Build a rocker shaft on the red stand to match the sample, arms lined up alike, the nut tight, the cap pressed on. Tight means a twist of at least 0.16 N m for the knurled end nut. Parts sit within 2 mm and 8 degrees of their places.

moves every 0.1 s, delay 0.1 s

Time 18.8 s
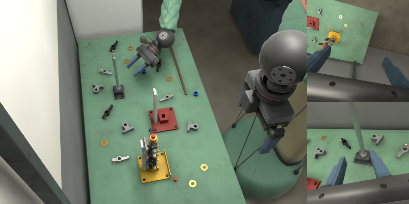C555 R475780487424554464458501591050e546685608 L555649336500600500518500402110e674584291

R494512487505520489500
R498505489504514492500
R500501494502507495500
R501499498
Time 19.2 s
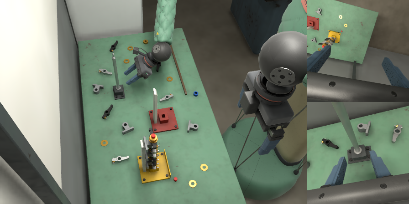C555 R472786482426566487482500598050e538686596 L555649336500600500518500402110e674584291

R501499501500501500500
hold
hold
hold
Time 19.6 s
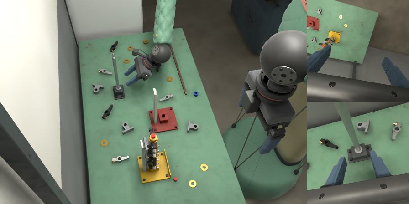C555 R472786482427567488484500599050e537686596 L556649336500600500518500402110e674584291

hold
R501497500
hold
hold
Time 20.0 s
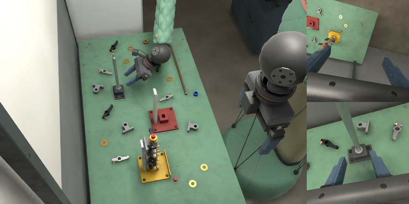C555 R472785482427567488484500599050e537686596 L555649336500600500518500402110e674584291

hold
hold
L502499501
L502499499
L503500497500501501500
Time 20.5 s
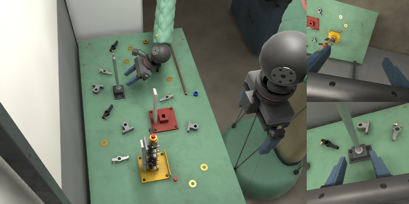C555 R472785482427567488484500599050e537686596 L556649336500600500518500402110e675584290

L503502495e496499501
L504504493500502501500e497498501
L505504492499503501500e498500500
L506505490499503501500e500503498
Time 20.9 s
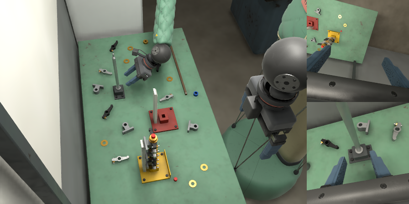C555 R472785482427567488484500599050e537686596 L556651333499600500516501401110e677586290

L506507488500503501500e501505497
L506509486500503502500e503505497
L507511484500504502500e504507496
L509513484500505502500e505509496
